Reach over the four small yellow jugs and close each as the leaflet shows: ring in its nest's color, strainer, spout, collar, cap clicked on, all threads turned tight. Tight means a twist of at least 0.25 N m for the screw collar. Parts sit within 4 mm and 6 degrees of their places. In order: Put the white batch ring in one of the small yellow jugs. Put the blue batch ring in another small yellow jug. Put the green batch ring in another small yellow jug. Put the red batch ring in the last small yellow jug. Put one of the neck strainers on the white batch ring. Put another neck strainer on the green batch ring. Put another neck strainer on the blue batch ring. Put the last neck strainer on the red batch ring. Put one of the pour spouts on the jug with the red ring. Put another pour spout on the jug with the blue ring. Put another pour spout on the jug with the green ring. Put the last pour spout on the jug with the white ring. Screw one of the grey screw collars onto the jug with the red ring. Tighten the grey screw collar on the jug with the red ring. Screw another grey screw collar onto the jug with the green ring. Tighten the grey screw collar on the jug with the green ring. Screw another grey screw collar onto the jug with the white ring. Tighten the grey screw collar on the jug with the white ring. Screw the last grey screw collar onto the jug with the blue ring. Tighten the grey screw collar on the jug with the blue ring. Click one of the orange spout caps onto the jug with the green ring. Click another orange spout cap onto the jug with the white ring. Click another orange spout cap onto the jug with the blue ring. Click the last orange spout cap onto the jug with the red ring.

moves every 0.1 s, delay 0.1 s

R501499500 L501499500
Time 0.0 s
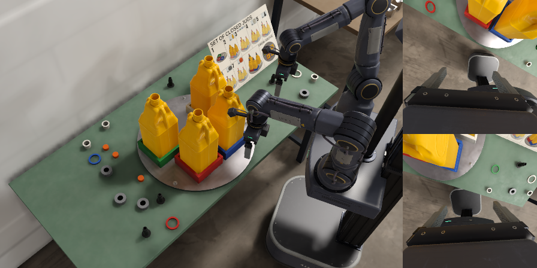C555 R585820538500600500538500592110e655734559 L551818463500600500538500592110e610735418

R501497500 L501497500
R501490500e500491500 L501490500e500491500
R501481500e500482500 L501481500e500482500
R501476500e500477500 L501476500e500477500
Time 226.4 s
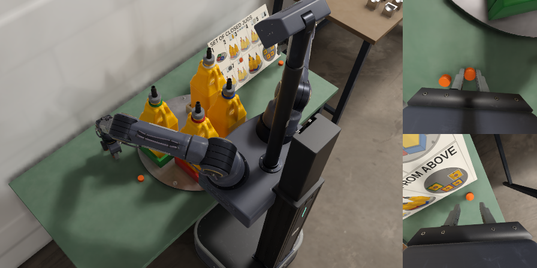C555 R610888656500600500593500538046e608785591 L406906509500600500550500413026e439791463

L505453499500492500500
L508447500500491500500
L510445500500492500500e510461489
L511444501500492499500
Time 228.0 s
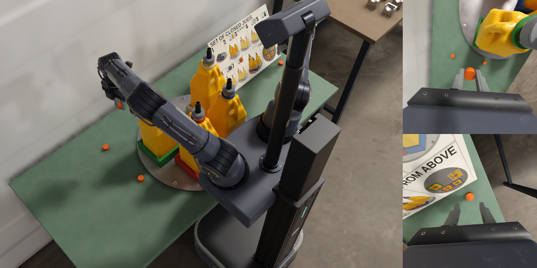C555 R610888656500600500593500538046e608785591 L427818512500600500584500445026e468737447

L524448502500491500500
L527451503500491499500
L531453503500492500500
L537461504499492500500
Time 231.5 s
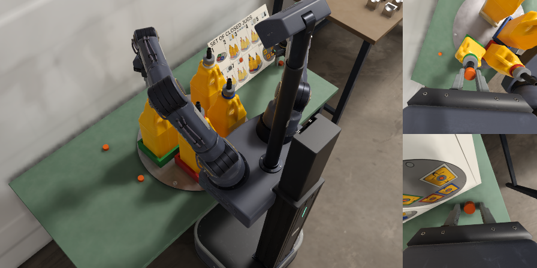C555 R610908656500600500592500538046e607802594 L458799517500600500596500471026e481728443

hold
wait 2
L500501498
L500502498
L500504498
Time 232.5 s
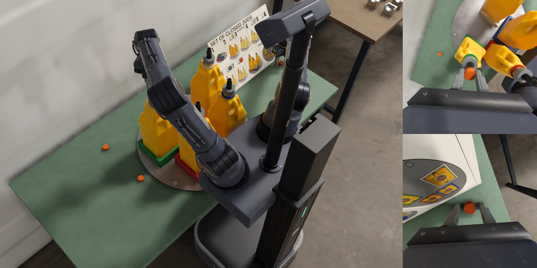C555 R610908656500600500592500538046e607802594 L459801517500600500596500471026e481728443

L500503499
L500507499
L500510498
L500510498
L500509498
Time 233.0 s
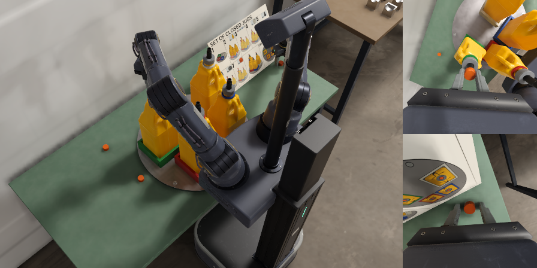C555 R610908656500600500592500538046e607802594 L459803517500600500596500471026e480728443

L500510498
L500510498
hold
hold
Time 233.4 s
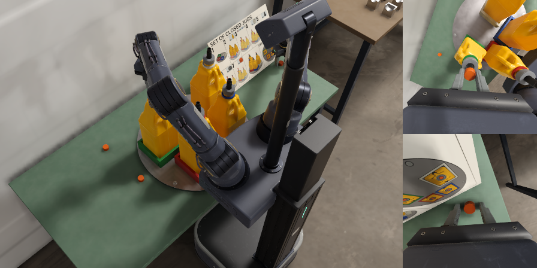C555 R610909656500600500592500538046e607802594 L459804517500600500596500471026e480728444

hold
L500504498
L500500498
L500498498
L500496498
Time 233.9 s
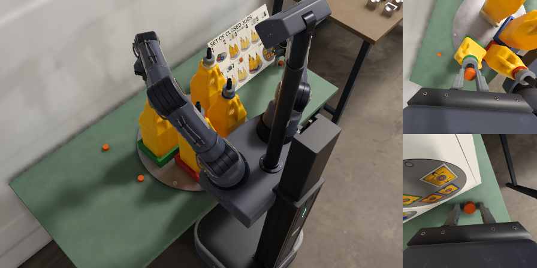C555 R610909656500600500592500538046e607802594 L459804518500600500596500471026e480729443

hold
hold
hold
hold
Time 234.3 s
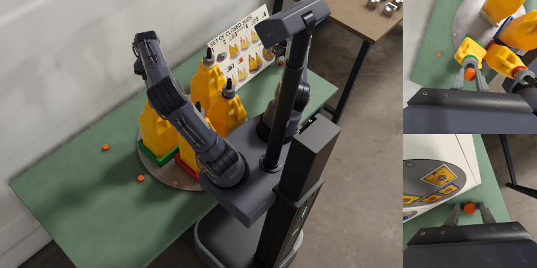C555 R610908656500600500592500538046e607802594 L459803517500600500596500471026e481728443

R500499499500500500460 L500500498
R500499499500500500460 L500502498500500500517
R500499499500500500460
hold
R499499498500500500468
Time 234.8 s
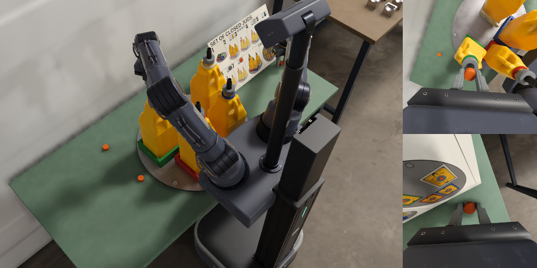C555 R610908656500600500592500538026e607802594 L459804517500600500596500471028e480728443

hold
hold
hold
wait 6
R500500500
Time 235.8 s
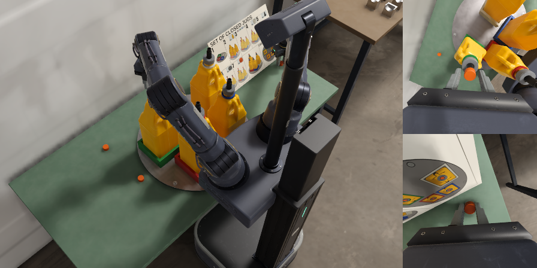C555 R610908656500600499592500538026e607802594 L459804517500600500596500471043e480728443

hold
hold
hold
R500488498 L500488498500498500500
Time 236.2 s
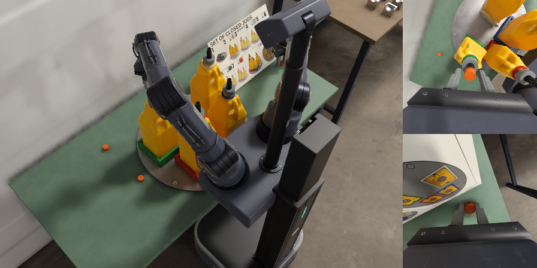C555 R610908656500600500592500538026e607803594 L459804517500600500596500471043e480728443

R499475497 L496478497500496500503
R493462493 L482474491500496500500
R486457487 L466480486500495500500
R478453481 L454494485500495500500
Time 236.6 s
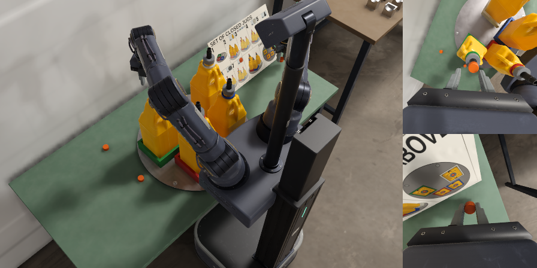C555 R606893653500600500592500538026e606788592 L449794514500600500597500477045e481728442

R473454475 L451512488500495500500
R470456472 L455528493500495500500
R468457472 L460538498500495500500
R467457471 L465544501501495500500
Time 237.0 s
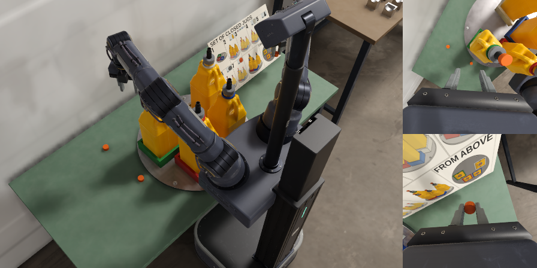C555 R595878644500600500592500538026e602766586 L433804512501600500599499483046e473732446

R467457471 L468546502501495501500e475519514
R468457471e492462475 L472547503500495501500
R468456471500500500500 L473549504500495501500
R468457472 L474550505500495501500
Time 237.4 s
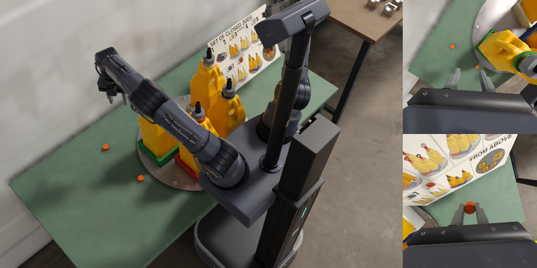C555 R582860632500600500592500538026e598749575 L421824513501600499600499490046e463741452

R469457473 L475549505501495501500
R469457473 L476549505501495500500
R470457473 L476548505501495500500
R469456473 L477550505500495501500
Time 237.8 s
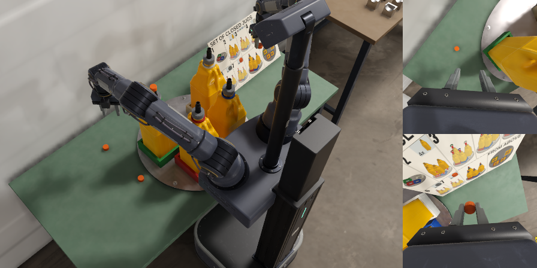C555 R569843621500600501592500538026e596737563 L410845516501600500600499497046e454753460

R469456473 L477550505500495501500
R470456473 L478550505500495501500
R470456473 L478551504501495500500
R470457473 L478551503501495500500
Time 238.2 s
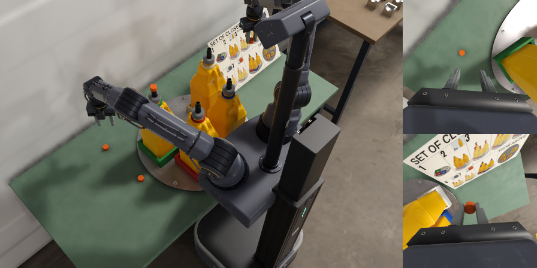C555 R557825610500600500592500538026e597730552 L401866518501600500600499505046e447769467

R468457473 L480550503501495501500
R468457472 L485545503500495501500
R468458471 L490537502500495501500
R468461471 L495523501500496501500
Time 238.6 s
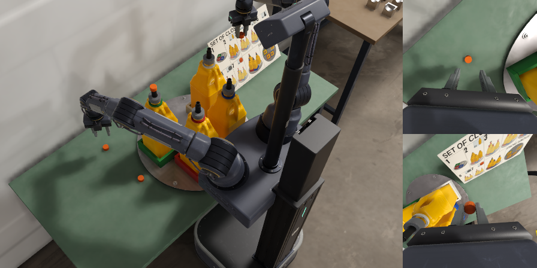C555 R544808599500600501592500538026e598727545 L394884519501600500599499512046e443786472

R465462469 L499513500
R464465469 L500504500
R464468467
R461474465
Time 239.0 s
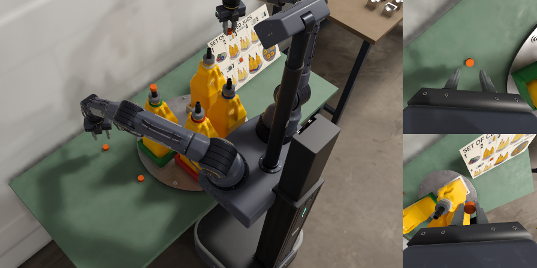C555 R529793586500600500592500538026e595726544 L393888519500600500599500513046e443789473

R460480464
R465489469
R471495474
R482500484
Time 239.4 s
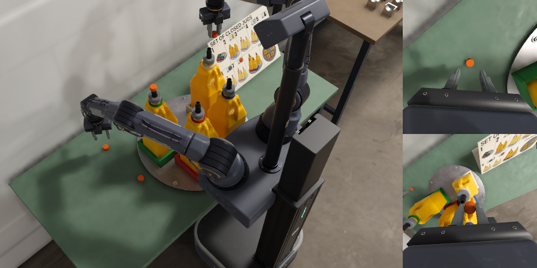C555 R514787572500600500592500538026e588726544 L393888519500600500599500513046e443789473

R492502492
R498502497
R500501498
R501500499
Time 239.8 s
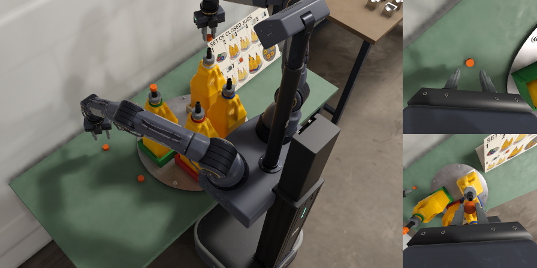C555 R511788570500600500592500538026e586726545 L393888519500600500599500513046e443789473

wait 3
R502499500 L502499500
R503500501
hold
L501499500
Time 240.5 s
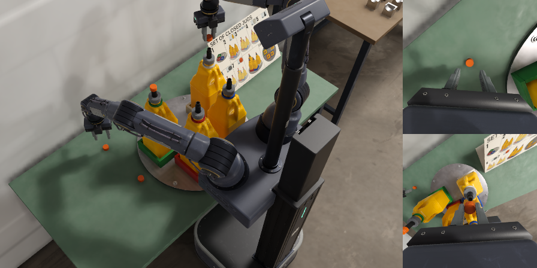C555 R512788571500600500592500538026e586726545 L394888519500600500599500513046e443789473

hold
hold
R501499499
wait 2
R502512497 L501513499
R502524496 L501529499
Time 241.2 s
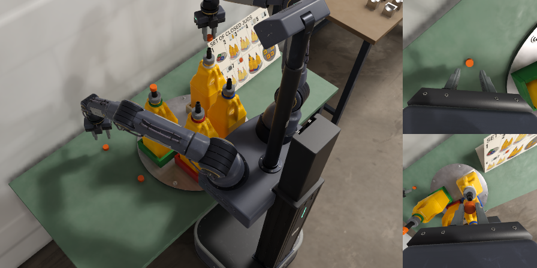C555 R512790570500600500592500538026e586726545 L394890519500600500599500513046e443790473

R502526497 L501542499
R501519498 L500542499
R502511499 L501533499
R502506499 L501519499
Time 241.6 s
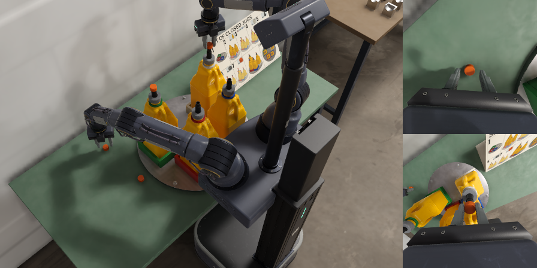C555 R512798570500600500592500538026e586726545 L394906519500600500599500513046e443804476

L500508500
R501500500
hold
hold
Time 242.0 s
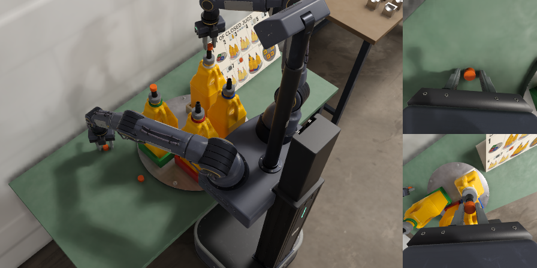C555 R512799570500600500592500538026e586727545 L394909519500600500599500513046e443806476

R501501499
R501502499
R501504499
R502504500
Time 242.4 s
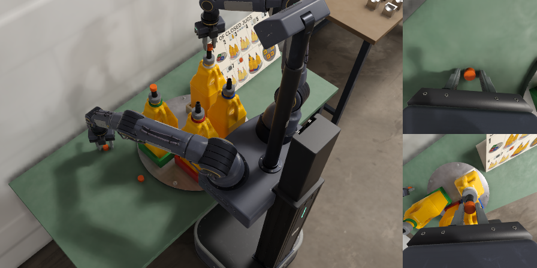C555 R512800570500600500592500538026e586727545 L394909519500600500599500513046e443806476

R502503500
hold
hold
R502494500
R502484500
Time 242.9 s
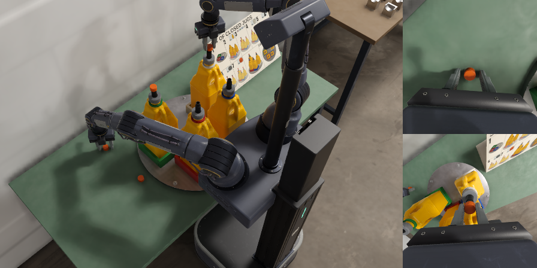C555 R512800570500600500592500538026e586727545 L394909519500600500599500513046e443806476

R501476499
R501475498
R501480499
R501484499
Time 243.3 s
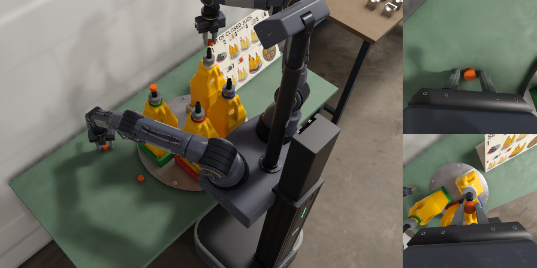C555 R512791570500600500592500538026e587726544 L394909519500600500599500513046e443806476

R501490499
hold
hold
hold
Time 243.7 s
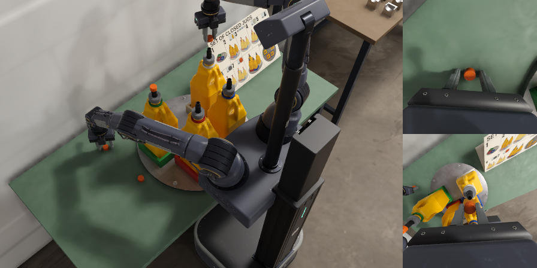C555 R512788569500600500592500538026e587726544 L394909519500600500599500513046e443806476

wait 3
R500513501
R500525503
R500527503
R501519501
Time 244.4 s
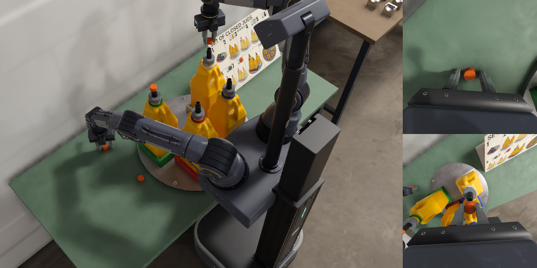C555 R512795570500600500592500538026e586727545 L394909519500600500599500513046e443806476

R501510499
R501505499
R501502499
hold
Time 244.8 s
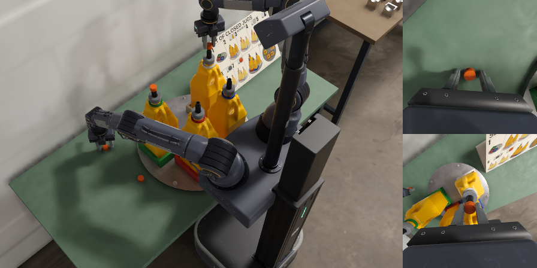C555 R512799570500600500592500538026e585727545 L394909519500600500599500513046e443806476

hold
hold
R501501499
R502502499
R502504500
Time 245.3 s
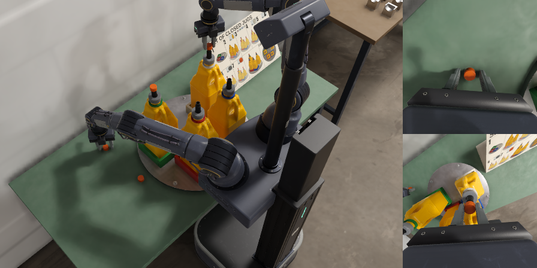C555 R512800570500600500592500538026e585727545 L394909519500600500599500513046e443806476

R501504500
hold
hold
hold
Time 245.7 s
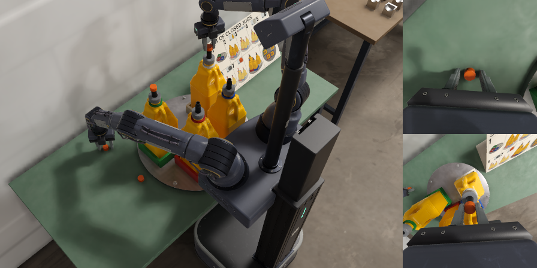C555 R512801570500600500592500538026e585727546 L394909519500600500599500513046e443806476

R501503499
R501507499
R502510500
R502509500
R502509500
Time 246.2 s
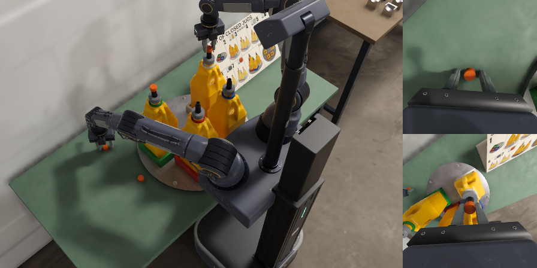C555 R512803570499600500592500538026e585727546 L394908519500600500599500513046e443806476

R502510500
R501510500
hold
hold
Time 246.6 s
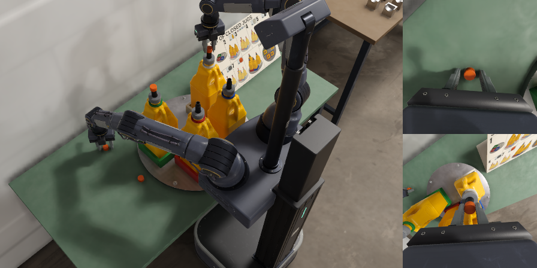C555 R512804570499600500592500538026e585727546 L394909519500600500599500513046e443806476

hold
R501504500
R501500500
R501497500
R502496499
